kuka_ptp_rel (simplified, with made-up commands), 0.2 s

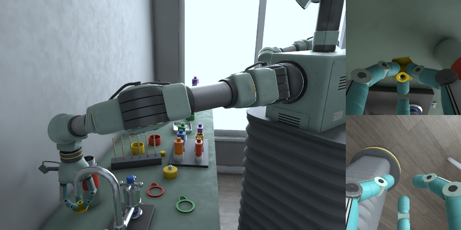R joints 114 52 -116 121 -108 92 -31, 415 -253 210, -1 0 -100, -38 -93 0, 31, tips 0 -24 147, 20 12 146, -20 12 146. L joints 73 92 -95 72 -106 82 -50, 294 707 76, 0 0 -100, 100 -8 0, 12, tips 0 13 146, 13 -7 146, -13 -8 147. Torso joints 412. Base. Camera -372 778 546, 81 -50 -31, -53 -85 -2

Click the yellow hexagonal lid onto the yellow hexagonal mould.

R: PTP_REL {A1 -0.03, A2 -0.07, A3 0.00, A4 -0.08, A5 0.02, A6 0.00, A7 -0.01}
R: GRIP(30.3)
L: PTP_REL {A1 2.47, A2 1.79, A3 6.99, A4 2.79, A5 -7.88, A6 11.70, A7 -3.80}
L: GRIP(0.0)
